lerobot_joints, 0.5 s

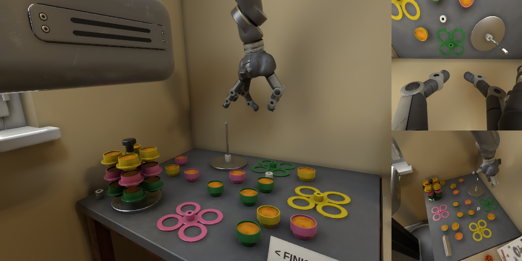R joints 6 41 11 102 -31 26 -71, 687 23 223, 28 -2 -96, 5 100 0, 31, tips 0 -28 175, 30 125 157, 0 26 178, -30 125 157. Torso joints 923. Camera -59 -277 324, 76 61 -22, 61 -79 -8
{"j1.pos": 6.0, "j2.pos": 41.1, "j3.pos": 11.5, "j4.pos": 102.4, "j5.pos": -30.8, "j6.pos": 26.0, "j7.pos": -70.7, "grip.pos": 20, "thumb_x.pos": 0.0, "thumb_y.pos": -28.2, "thumb_z.pos": 175.4, "index_x.pos": 30.3, "index_y.pos": 124.6, "index_z.pos": 156.8, "middle_x.pos": 0.0, "middle_y.pos": 26.3, "middle_z.pos": 178.0, "ring_x.pos": -30.3, "ring_y.pos": 124.9, "ring_z.pos": 156.7, "t1.pos": 923.5}

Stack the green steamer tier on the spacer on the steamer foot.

{"j1.pos": 14.9, "j2.pos": 53.6, "j3.pos": 17.7, "j4.pos": 94.1, "j5.pos": -33.8, "j6.pos": 28.8, "j7.pos": -93.5, "grip.pos": 21, "thumb_x.pos": 0.0, "thumb_y.pos": -27.8, "thumb_z.pos": 175.3, "index_x.pos": 30.3, "index_y.pos": 124.6, "index_z.pos": 156.8, "middle_x.pos": 0.0, "middle_y.pos": 26.4, "middle_z.pos": 177.9, "ring_x.pos": -30.3, "ring_y.pos": 124.8, "ring_z.pos": 156.8, "t1.pos": 923.4}
